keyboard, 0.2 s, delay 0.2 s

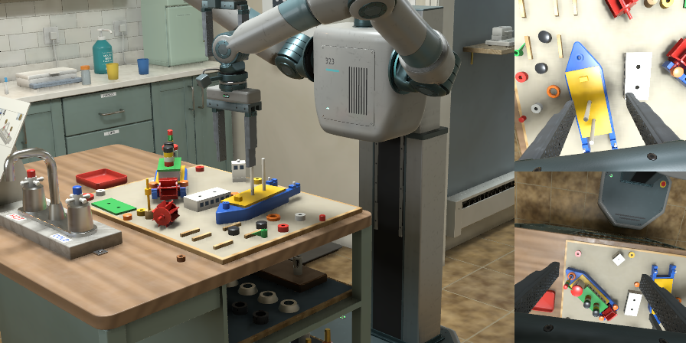R -90 269 2115, 0 100 0, 68 0 -73, 128. L -64 472 1791, 0 100 0, -76 0 65, 80. Base. Camera 611, -1 27 96, 100 3 0

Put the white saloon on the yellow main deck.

R> a1 L> a26 f33 w15 e3
